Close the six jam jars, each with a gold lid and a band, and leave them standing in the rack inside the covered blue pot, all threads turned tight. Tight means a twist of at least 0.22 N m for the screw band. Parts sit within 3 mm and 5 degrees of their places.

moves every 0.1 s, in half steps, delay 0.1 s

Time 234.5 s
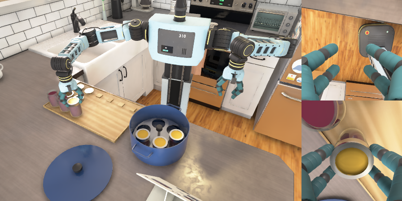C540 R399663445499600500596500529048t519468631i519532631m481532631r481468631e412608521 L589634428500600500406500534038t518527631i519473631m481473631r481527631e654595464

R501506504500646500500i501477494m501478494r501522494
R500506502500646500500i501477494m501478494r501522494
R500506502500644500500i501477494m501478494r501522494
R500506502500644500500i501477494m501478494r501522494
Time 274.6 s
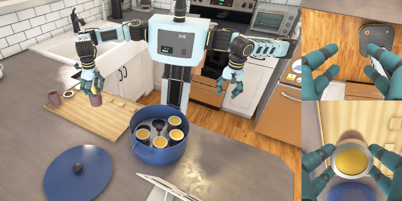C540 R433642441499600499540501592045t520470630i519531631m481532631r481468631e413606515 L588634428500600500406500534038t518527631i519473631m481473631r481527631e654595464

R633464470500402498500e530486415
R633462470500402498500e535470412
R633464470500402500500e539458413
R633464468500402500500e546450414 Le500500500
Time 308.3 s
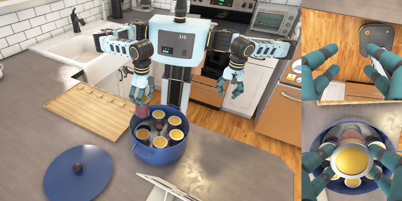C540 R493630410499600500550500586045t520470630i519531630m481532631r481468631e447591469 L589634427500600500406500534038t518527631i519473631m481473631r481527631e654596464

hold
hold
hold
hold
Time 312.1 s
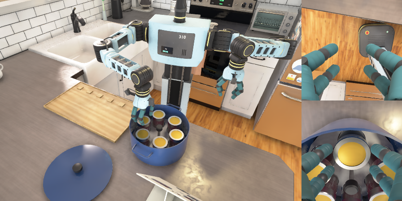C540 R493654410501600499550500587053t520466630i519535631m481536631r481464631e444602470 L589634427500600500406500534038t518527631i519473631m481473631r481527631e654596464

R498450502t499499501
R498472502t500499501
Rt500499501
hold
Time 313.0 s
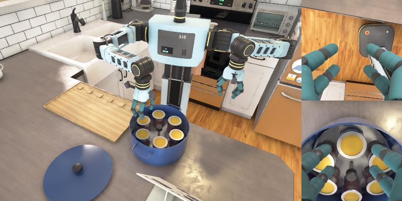C540 R494648410500600500548500587055t519464631i519535631m481536631r481464631e445599469 L590634428500600500406500533038t518527631i519473631m481473631r481527631e655596465

B497498536
B496497548
B495496558
B494496565
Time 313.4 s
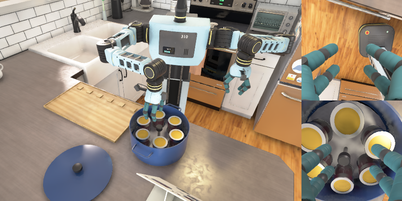C540 R510647406500600500536500593055t519464631i519535631m481536631r481464631e454599458 L603634438500600500402500520038t518527631i519473631m481473631r481527631e662596484

B494496571
B494496575
B494495577
B493495577
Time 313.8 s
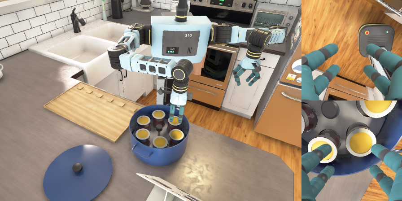C540 R537647405500600500515500599055t519464631i519535631m481536631r481464631e470599444 L620634457500600500400500498038t518527631i519473631m481473631r481527631e668596514

B493496574
B494496569
B495496562
B496497553
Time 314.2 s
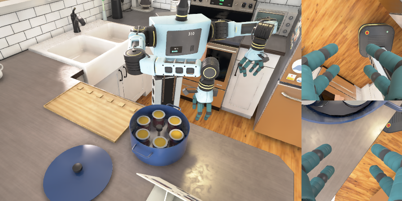C540 R561647411500600499494500600055t519464631i519535631m481536631r481464631e488599434 L632634478500600500403500477038t518527631i519473631m481473631r481527631e667596544

B497498542
B497498531
B498499519
hold
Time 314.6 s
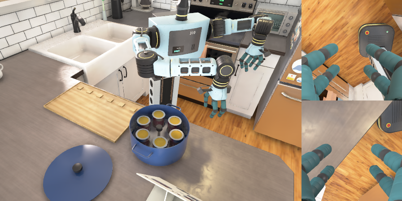C540 R572648414500600500484500599055t519464631i519535631m481536631r481464631e496599430 L636634488500600500405500468038t518527631i519473631m481473631r481527631e664596556

hold
hold
hold
hold
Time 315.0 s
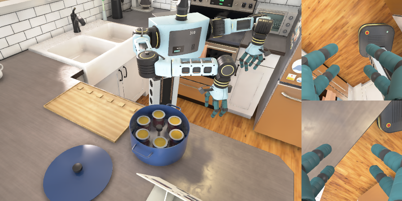C540 R573648414500600500484500599055t519464631i519535631m481536631r481464631e498599430 L636634488500600500406500467038t518527631i519473631m481473631r481527631e664596558

R492480501500502500500
R483464496498506500500i500500501m500499500
R453460483496518501500t500506499i500491499m500491499r500509499
R419468470494532501500t500503500i500498500m500497500r500503500
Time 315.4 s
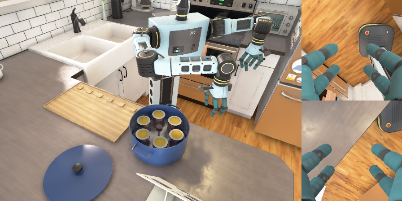C540 R570643413500600499487501599053t519465631i519534631m481535631r481465631e496598430 L637634488500600500406500467038t518527631i519473631m481473631r481527631e664596558

R388486458492544501500t500508499i500488499m500488499r500512499
R371500451492552501500t500499501i500502501m500502501r500498501
R363510448490556501500
R360512446490556501500
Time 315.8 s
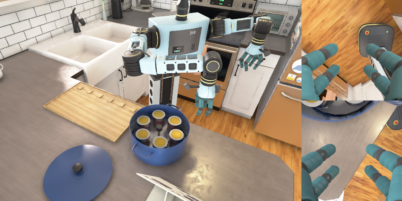C540 R551642405499600494514506599046t519468631i519530631m481531631r481470631e479598430 L636634488500600500406500467038t518527631i519473631m481473631r481527631e664596558

R363514448490556501500t500499500i500503500
R362514446490558501500m500501500r500499500
R363514448490558500500
R360514446488556500500
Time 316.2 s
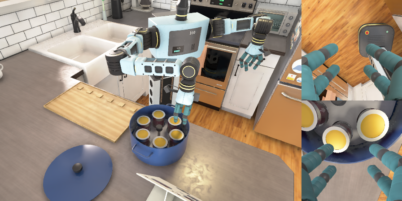C540 R532644397497599490541511591050t519467631i519533631m481533631r481467631e466599433 L636634488500600500406500467038t518527631i519473631m481473631r481527631e664596558

R361514448488556498500
R361514448488556498500
R363514448487556496500
R363514448485556496500
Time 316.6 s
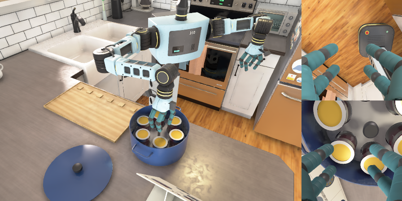C540 R506647387494599484570516569050t519467631i519533631m481533631r481467631e449600442 L636634488500600500406500467038t518527631i519473631m481473631r481527631e664596558

R364514446485556496500
R365514448485556494500
R363514448485556494500
R363516448485556492500
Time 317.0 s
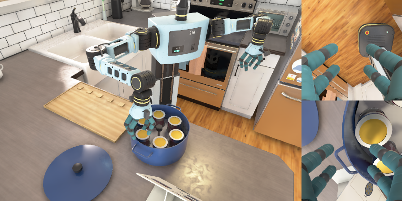C540 R484650378491597479589517542050t519467631i519533631m481533631r481467631e440601449 L636634488500600500406500467038t518527631i519473631m481473631r481527631e664596558

R365520448483554493500
R367526447483554493500
R367530449482554491500e480498517
R367534449482554491500
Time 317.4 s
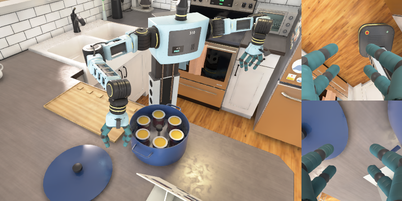C540 R462654369489596474598515511050t519467631i519533631m481533631r481467631e436602453 L636634488500600500406500467038t518527631i519473631m481473631r481527631e664596558

R367536449482554489500
R369536449482554489500
R373536450482552489500
R380534453482548489500
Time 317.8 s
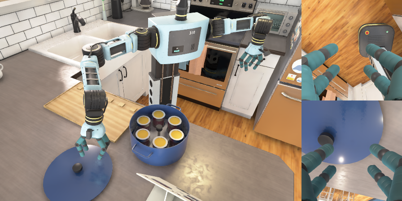C540 R440660360487594469598507480050t519467631i519533631m481533631r481467631e436603453 L636634488500600500406500467038t518527631i519473631m481473631r481527631e664596558

R401526462482540491500
R425518471487530492500
R455510485491518495500
R481504493494510499500
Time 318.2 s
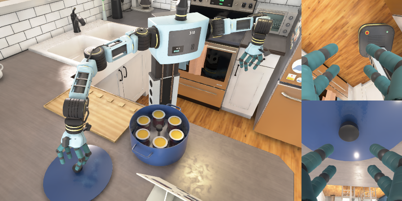C540 R426664355485593465593501462050t519467631i519533631m481533631r481467631e438604451 L636634488500600500406500467038t518527631i519473631m481473631r481527631e664596558

hold
hold
hold
hold
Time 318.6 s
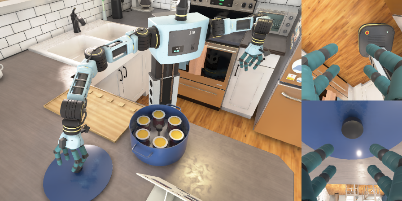C540 R425664354484592464591500460050t519467631i519533631m481533631r481467631e439605450 L636634488500600500406500467038t518527631i519473631m481473631r481527631e664596558

R500498502
R500500502
R502516502
R503534504
R503550504500498500500
R500554502
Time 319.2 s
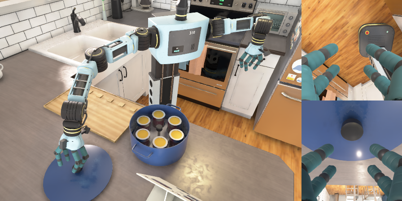C540 R425668354484592464591500460050t519467631i519533631m481533631r481467631e439606450 L636634488500600500406500467038t518527631i519473631m481473631r481527631e664596557

R500550502
R501540504500500500500
R503524504
hold
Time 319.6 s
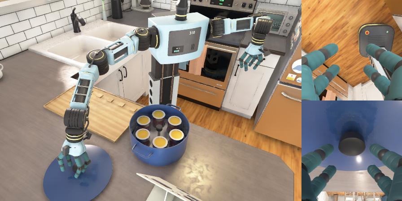C540 R425676354485592464592500460050t519467631i519533631m481533631r481467631e441609449 L636634488500600500406500467038t518527631i519473631m481473631r481527631e664596558

hold
Rt500506500i500494500m500494500r500506500
Rt500512500i500488500m500488500r500512500
Rt500512500i500488500m500488500r500512500
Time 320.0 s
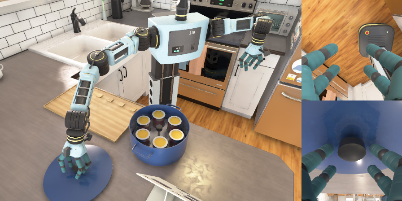C540 R425677354484592464592500460048t519468631i519533631m481532631r481468631e441609449 L636634488500600500406500467038t518527631i519473631m481473631r481527631e664596558

Rt500513500i500488500m500487500r500513500
Rt500506498i500492498m500493498r500507498
Rt500516494i500476491m500480492r500520492
R500500502t500525488i500461480m500469482r500531482
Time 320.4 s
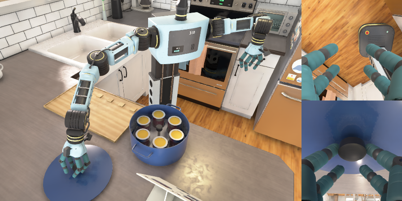C540 R425677354484592464592500460033t519476632i519526632m481518631r481482631e441609449 L636634488500600500406500467038t518527631i519473631m481473631r481527631e664596557

Rt500529486i500458476m500468480r500532480
Rt500531485i500456475m500477485r500523485
hold
hold
hold
